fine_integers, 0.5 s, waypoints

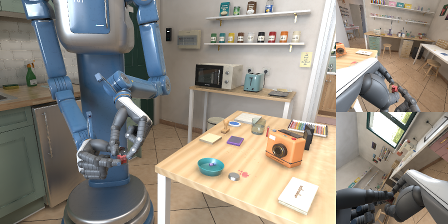R 674 141 912, 49 87 4, 87 -49 0, 16, tips 22 41 176, 22 93 178, 9 62 93, -14 58 83, -30 58 75. L 673 151 934, 56 -33 -76, -50 -87 1, 15, tips 22 -41 176, 22 -92 178, 9 -64 89, -15 -61 79, -31 -60 72. Camera 1284 185 1239, -95 16 -28, 16 99 1
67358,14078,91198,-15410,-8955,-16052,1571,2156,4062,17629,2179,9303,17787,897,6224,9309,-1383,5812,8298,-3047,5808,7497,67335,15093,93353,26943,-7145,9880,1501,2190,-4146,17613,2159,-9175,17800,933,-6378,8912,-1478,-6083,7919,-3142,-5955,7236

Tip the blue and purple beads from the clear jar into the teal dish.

67255,14098,91248,-15401,-8962,-16056,69,2259,4990,17382,2347,8183,17531,894,6275,9040,-1434,5953,8016,-3030,5877,7297,67376,15104,93359,26945,-7149,9886,2088,2167,-3631,17630,2134,-9673,17832,924,-6348,8947,-1430,-6062,7910,-3074,-5946,7249
